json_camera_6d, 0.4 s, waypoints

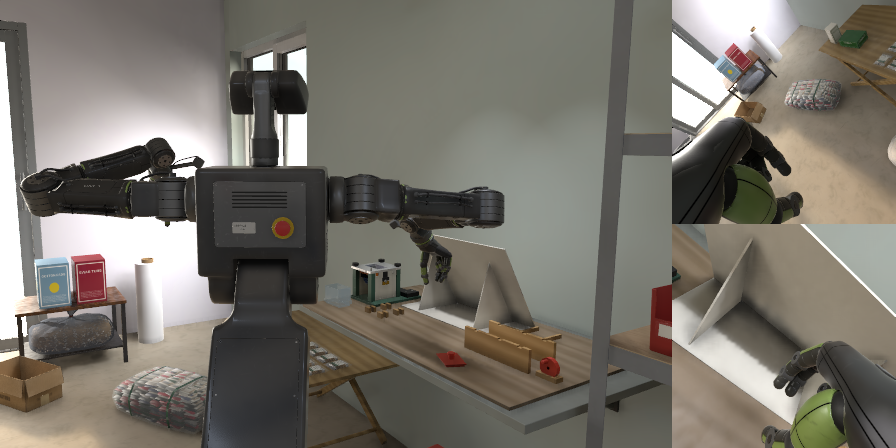R 299 169 1754, -1 99 15, 82 -8 57, 38, tips 15 20 125, 24 73 125, 6 73 125, -10 40 66, -22 39 60. L -485 -9 1633, -1 99 14, 32 14 -94, 9, tips 15 -29 124, 15 -64 125, 7 -44 74, -10 -40 66, -22 -39 60. Base. Camera 571, 0 -99 -14
{"right": {"position": [0.299, 0.169, 1.754], "rotation": [-0.573, -0.125, 0.810, 0.819, -0.080, 0.568], "gripper": 0.038, "thumb": [0.015, 0.020, 0.125], "index": [0.024, 0.073, 0.125], "middle": [0.006, 0.073, 0.125], "ring": [-0.010, 0.040, 0.066], "little": [-0.022, 0.039, 0.060]}, "left": {"position": [-0.485, -0.009, 1.633], "rotation": [0.948, -0.040, 0.315, 0.318, 0.138, -0.938], "gripper": 0.009, "thumb": [0.015, -0.029, 0.124], "index": [0.015, -0.064, 0.125], "middle": [0.007, -0.044, 0.074], "ring": [-0.010, -0.040, 0.066], "little": [-0.022, -0.039, 0.060]}, "base": [0.000, 0.000, 0.000]}

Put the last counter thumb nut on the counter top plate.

{"right": {"position": [0.373, 0.208, 1.629], "rotation": [-0.596, -0.115, 0.795, 0.803, -0.082, 0.590], "gripper": 0.039, "thumb": [0.015, 0.020, 0.125], "index": [0.024, 0.073, 0.125], "middle": [0.006, 0.073, 0.125], "ring": [-0.010, 0.040, 0.066], "little": [-0.021, 0.039, 0.060]}, "left": {"position": [-0.485, -0.009, 1.633], "rotation": [0.948, -0.039, 0.315, 0.318, 0.138, -0.938], "gripper": 0.009, "thumb": [0.015, -0.030, 0.124], "index": [0.015, -0.064, 0.125], "middle": [0.007, -0.044, 0.074], "ring": [-0.010, -0.040, 0.066], "little": [-0.022, -0.040, 0.059]}, "base": [0.000, 0.000, 0.000]}
